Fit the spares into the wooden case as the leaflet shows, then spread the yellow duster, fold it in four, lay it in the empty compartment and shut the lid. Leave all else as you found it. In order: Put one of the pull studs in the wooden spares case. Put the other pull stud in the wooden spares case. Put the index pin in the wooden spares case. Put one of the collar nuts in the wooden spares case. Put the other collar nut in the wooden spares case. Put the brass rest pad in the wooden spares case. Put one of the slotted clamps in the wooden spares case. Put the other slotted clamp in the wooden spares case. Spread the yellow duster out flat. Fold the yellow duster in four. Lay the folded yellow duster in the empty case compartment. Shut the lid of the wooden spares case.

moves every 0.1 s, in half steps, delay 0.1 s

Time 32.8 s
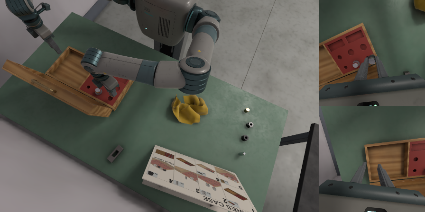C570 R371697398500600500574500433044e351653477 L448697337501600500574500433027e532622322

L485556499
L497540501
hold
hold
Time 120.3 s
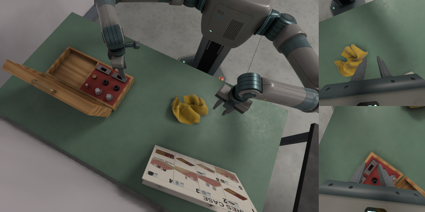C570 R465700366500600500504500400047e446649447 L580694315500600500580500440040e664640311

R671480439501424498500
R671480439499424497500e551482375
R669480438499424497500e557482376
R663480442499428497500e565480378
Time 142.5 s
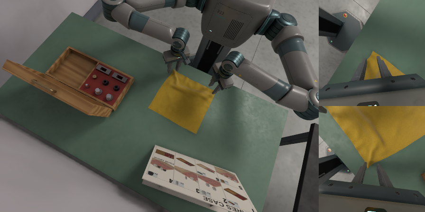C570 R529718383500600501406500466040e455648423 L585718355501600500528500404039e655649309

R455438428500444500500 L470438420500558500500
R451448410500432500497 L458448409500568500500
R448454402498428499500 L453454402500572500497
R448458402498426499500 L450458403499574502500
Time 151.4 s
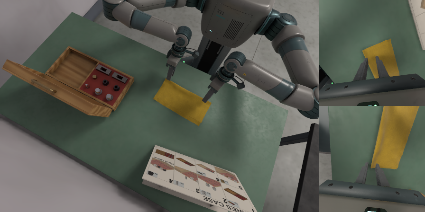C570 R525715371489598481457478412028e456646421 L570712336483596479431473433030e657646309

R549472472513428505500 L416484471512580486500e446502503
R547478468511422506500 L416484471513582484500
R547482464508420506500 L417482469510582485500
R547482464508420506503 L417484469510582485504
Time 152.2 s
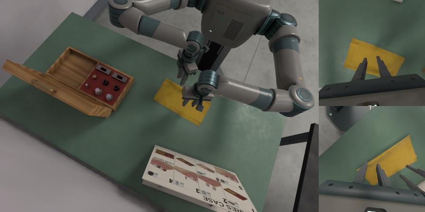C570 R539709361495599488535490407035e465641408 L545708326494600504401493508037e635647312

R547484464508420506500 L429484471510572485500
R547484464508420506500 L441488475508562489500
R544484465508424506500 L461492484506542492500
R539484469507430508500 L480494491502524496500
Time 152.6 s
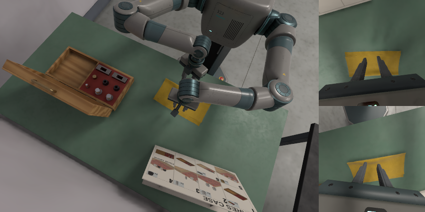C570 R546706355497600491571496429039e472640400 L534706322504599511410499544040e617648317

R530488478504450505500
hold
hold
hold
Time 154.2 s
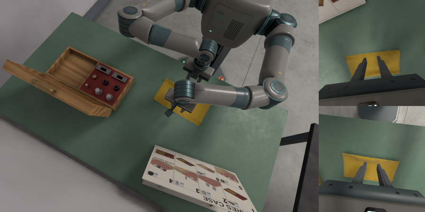C570 R550705352497600492587499450039e477641395 L532705321506599511413500550040e613648319

R497562494501502503500e500534491 L507560522e506532494
R495572493 L507570522e508538493
R497576494499502502500 L508574518e504546493
R497570496 L508572515e506544494
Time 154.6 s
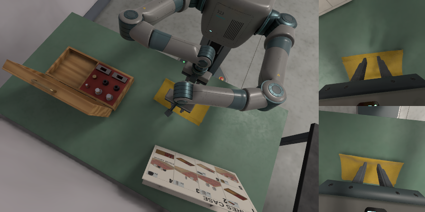C570 R549714350495600493586500450039e477644393 L533714323506599511414500551040e614651318

R499558497 L505560512
R499544497 L504546509
R500532500500500500500 L503534506
R500524500 L504524505
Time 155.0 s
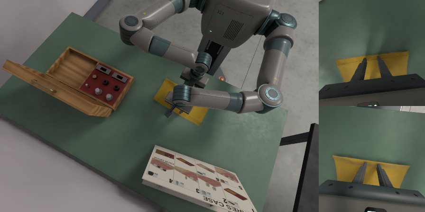C570 R549723350495600492586501449039e477650392 L534723325506599511414500551040e614657317

R500516500 L503516504
hold
hold
hold
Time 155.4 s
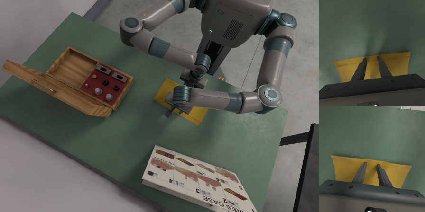C570 R549725350495600493586501449039e476652392 L534725325506599510414500551040e615658317

hold
R500506500
R500508500
hold
R500508500500500500490 L504508502500500500490
R500508500500500500490 L504508502500500500490
R500508500500500500490 L504508502501500498490
R500508500500500500490 L502508501501500498490
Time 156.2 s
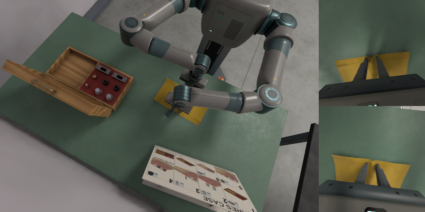C570 R549725350495600493586500449029e476653392 L534725325505599510414500551030e615659317

R500508500499500502490 L502508501501500498490
R500508500499500502490 L502508501501500498490
R502508501499500502491 L502508501500500500492
R501508503500500500495 L502508501500500500495
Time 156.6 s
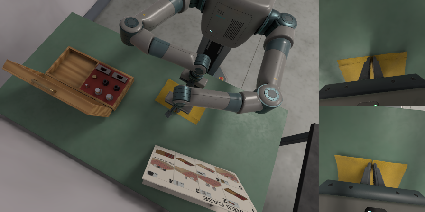C570 R548725350495600492586500449010e476653392 L534725325506599510414500551011e615659317

hold
hold
hold
hold
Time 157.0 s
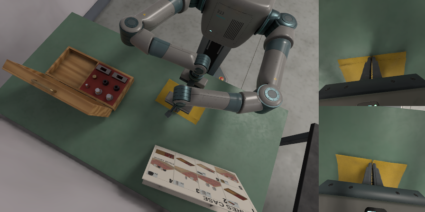C570 R549725350495600492586500449004e476653393 L534725325506599510414500550005e615659317

L504508502501502498490
hold
hold
hold
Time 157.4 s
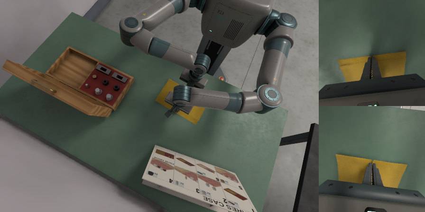C570 R548725350495600492586500449004e476653393 L534725325506599510414500551004e615659317

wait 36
R498484504502500501497 L501484503
R494458506 L497458505
R486424509 L488424510
R481396515500502500500 L481394515e473444517
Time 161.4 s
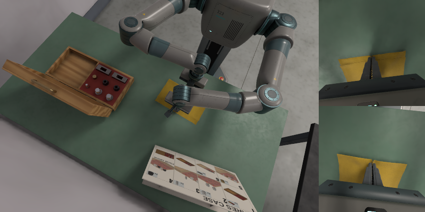C570 R548723350495600493586500449003e476652393 L533723325506599511414500551004e614658317

R469382524 L470378522500500500500e463432526
R457374529 L460374528e452426535
R448374533 L448372533e434426547
R442372537 L442372537e430428555
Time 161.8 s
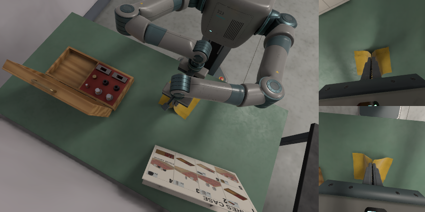C570 R543705353495600493586500449003e473642398 L529705328506599511414500551004e610648320

R443374538 L441374539e429430562
R447384535 L446384537e433436562
R474426520 L474426520
R504476502501500503500 L504476502
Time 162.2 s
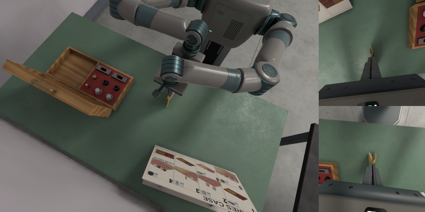C570 R533685359496600492586500448003e467630410 L519685334507599511414500551004e598635330

R532524483503500506500 L533524481503500504500
R550552470504500509500 L552554471505500507500
R559566466507500513500 L561568467510498512500
R564572466509500514500 L564570466509500516500
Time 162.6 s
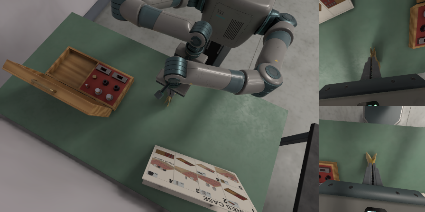C570 R538689356493600494586503449003e471630405 L523689331505599512414498551004e602637327

R564572466509500516500e578520413 L564570466511500517500e601564438
R564570466510500519500e587518413 L564570466512500520500e604564445
R564568466510500519500e593518416 L564568466512500520500
R563564468512500520500 L563564468514500521500
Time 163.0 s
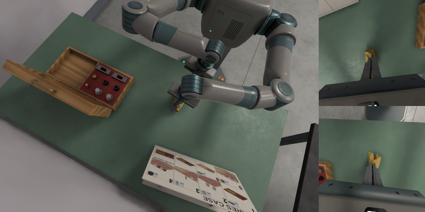C570 R547700350484599500585514449003e482633392 L532700326495598517415487551004e617646317

R561562467512500520500 L561560467514500521500
R561560467511498522500e608512429 L560558469514500521500
R559558466511498522500e614500436 L561558467514500521500
R560558469511498522500e618504441 L561558467512500520500
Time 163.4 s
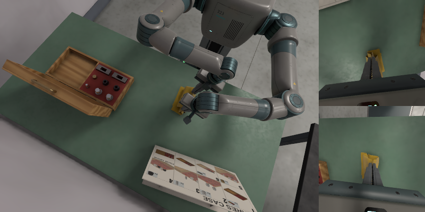C570 R556710345473596507583527450003e497636380 L542710320485596524417474549004e634656311

R558556468509500521500e616518444 L561558467512500520500
R558556468509500521500e614534448 L558558468512500520500
R552550471508500518500e603540455 L551550473512500520500
R544542478508500515500e589534466 L542542477509500516500
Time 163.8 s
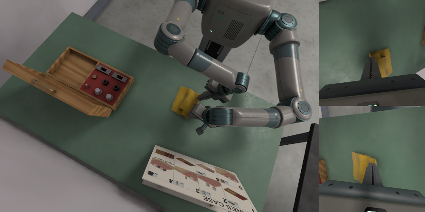C570 R566720339461591513579540453003e520639369 L552720314473591531421461547003e653669308

R528528486e557528478 L528526486
Re531514489
L504504500
hold
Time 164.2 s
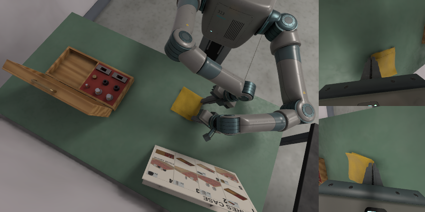C570 R570723337458589515577544454003e526641367 L556723312469589533423456546003e658672308

hold
hold
R501496503500500500521 L499498502500500500521
R502490501500500500525 L500492500500500500525
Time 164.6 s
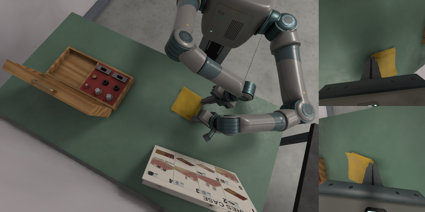C570 R570723337458589515577544454003e527641367 L556723312469589533423456546005e659673309

R513474498 L508474493
R524458493499500497505e525474500 L518458483500500500504
R526444494497500494500e514456508 L519442481496500495500
R522440498491500486504e485456515 L513440484491500486504
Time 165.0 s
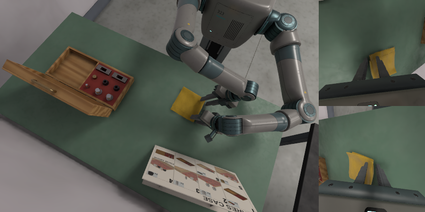C570 R572720336458589515577544454032e528640367 L557720310469589533423456546032e659672308

R510450503480500469500e429464528 L501448494480500469500
R498460508473500454504 L492460498473500454504
R491470509467498444500 L486470501465500443500
R489474512468498442500 L485474503465500443500
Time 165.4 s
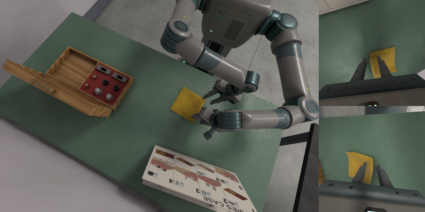C570 R574712336473596506583527451040e521633370 L558712309484595525417473549040e653662308

R494480511475498457500 L489480503473500458500
R498488508485500474500
hold
hold
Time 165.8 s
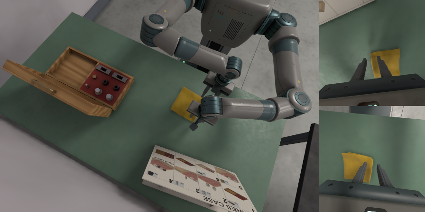C570 R572710337494600493586501449040e502634378 L556710309505599512414498551040e637653310

L502498501498500499500
hold
hold
hold
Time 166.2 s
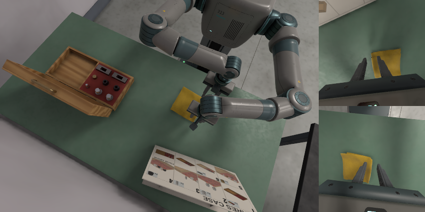C570 R573710337495600492586500449040e500634379 L556710309506599511414499551040e636652311

L498500504
R499498502
L497500505
hold
hold
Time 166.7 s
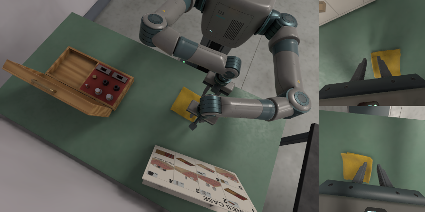C570 R573710337495600493586500449040e500635379 L556710309506599511414499551040e636652311

hold
R494520506500502500497 L499518511501502498496
R489542508499504502500 L497538519501504498500
R485562508 L498560524e494530499
R486570504497504501500 L498566524
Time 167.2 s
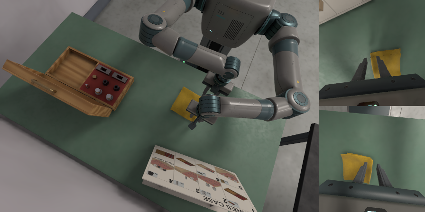C570 R572712337495600493586500449037e499636379 L556712310506599511414500552036e635653311

R491562504 L501560519
R495550502 L502548513
R497536501 L502536508
R498528499 L503528506
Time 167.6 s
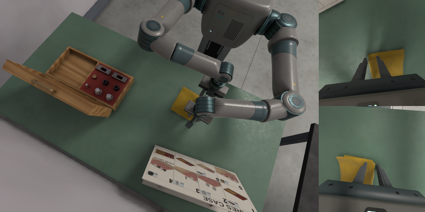C570 R570722338495600492585500447037e498642378 L555722313507599511415500552036e636658310

R500518500 L502518505
hold
L501504503
hold
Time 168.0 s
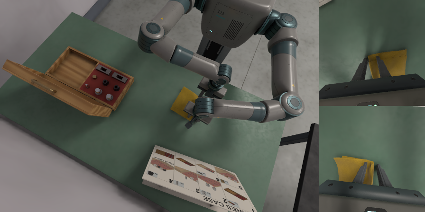C570 R570725337494599492585500447037e498644378 L556725314506599511415500552036e636660310

hold
hold
R502506501501500498463 L499506502499500497464
hold
R502506501
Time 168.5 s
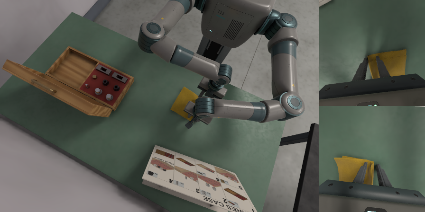C570 R570725337494600492585501447022e498644378 L556725314506599511415499552019e636660310

L502508501
hold
hold
R489482508496496500500 L493486505497498501500
R477456513492492502500e477466522 L483464511495492502500
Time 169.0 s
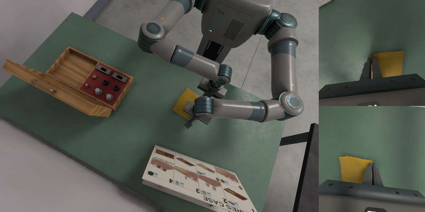C570 R570725337495600492585500447004e498644378 L555725314507599511415500552007e635660310

R467424519489488503500e465444536 L470436518492488502500
R460398524486484504500e459428546 L463410523489484503500
R459378526484482505500 L461392527488482505500
R457366525483480507500 L460382524488480505500
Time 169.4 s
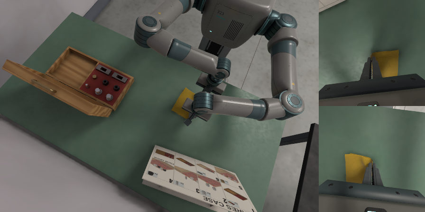C570 R566717339494599487587499452004e494637382 L552718315506600508412501548006e633656311

R453352520480478508500 L459370521486478506500e468416521
R446346516479476509500 L457360518486476506500e460408528
R423352509479474509500 L443356508483476507500e446404537
R395368501477474508500 L427360497483474507500e427410547
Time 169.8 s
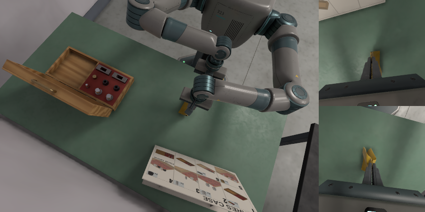C570 R559695342493597476592497462004e486624392 L546699318502600502407502538004e628643314

R368392488477474508500 L404376480483474507500
R348414482477474508500 L386396466483474507500
R346430479477476508500 L380414461483474507500
R355440479480478508500e417528605 L387428460484476505500
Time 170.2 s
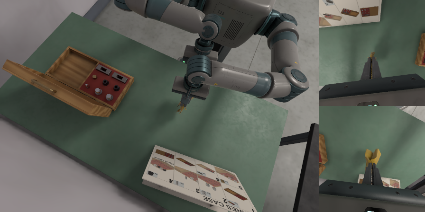C570 R541677341493593464597497476004e473620409 L533679316500600494403501525004e616630322

R383452485483482507500 L409444467486482506500
R414462488487486507500 L435458474488486505500
R449476493 L464474483491492504500
hold
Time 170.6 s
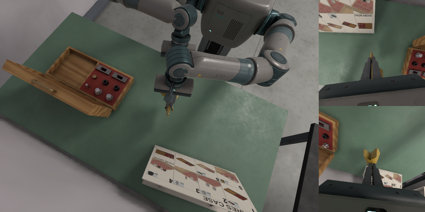C570 R521669338495589455599498486004e462623423 L517670311499599487401501514004e599625333

hold
L500498496
hold
hold
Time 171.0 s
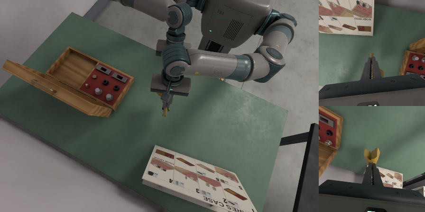C570 R517668337495588454599500488004e460624425 L515668310498599485401500512004e597624336

hold
hold
hold
B502496498
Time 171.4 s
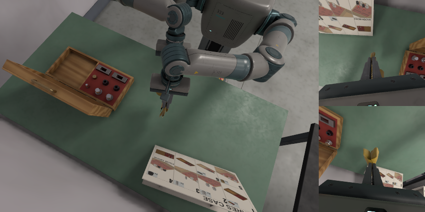C570 R517668337495588453599500488004e460624425 L514668310498599485401500512004e596624336

B505488494
B508478490
R497500505 B511470486
B515462481
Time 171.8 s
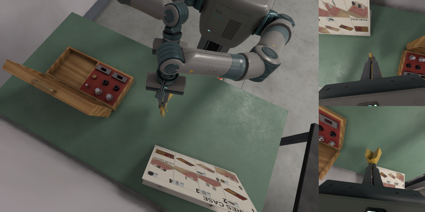C570 R509668339493588454599500486004e451624430 L506668312497599486401499514004e584624337

R502498505498500499500 B518454477
B520448475
R502498505 B521443473
B522438470
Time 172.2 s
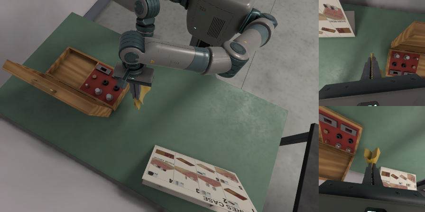C570 R479668349490588454598500480004e427624445 L474668322497599486402500521004e553624342

B524435468
B525433467
B525432467
B524433468
